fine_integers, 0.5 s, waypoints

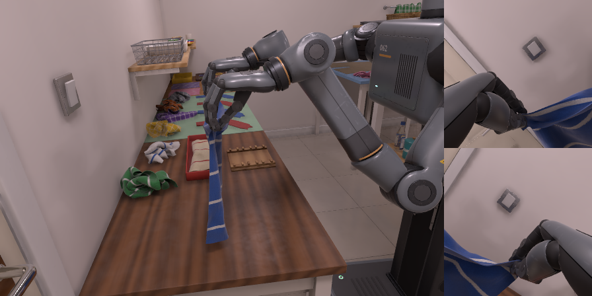R 638 -18 1130, 50 1 -87, 87 3 50, 0, tips 16 40 124, 24 51 125, 6 49 125, -13 48 121. L 630 220 1135, 50 2 -86, -86 -2 -50, 0, tips 16 -38 125, 24 -53 126, 6 -52 125, -13 -48 121. Base. Camera 632 783 1325, -1 -91 -41, -100 5 -8
63794,-1826,113016,19032,19590,5220,0,1591,4045,12362,2380,5085,12504,560,4887,12488,-1261,4758,12122,62999,21990,113487,-19418,18955,-5053,0,1565,-3808,12492,2396,-5276,12554,560,-5155,12550,-1261,-4763,12120,0,0,0

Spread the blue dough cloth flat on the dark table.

63524,-2367,115443,18921,19498,5362,0,2079,6743,11140,2286,3354,11718,560,3976,12009,-1305,4750,12124,62529,20771,111261,-20635,20213,-6938,0,2015,-7075,11046,2184,-3331,11706,560,-4201,12060,-1311,-4808,12117,0,0,0
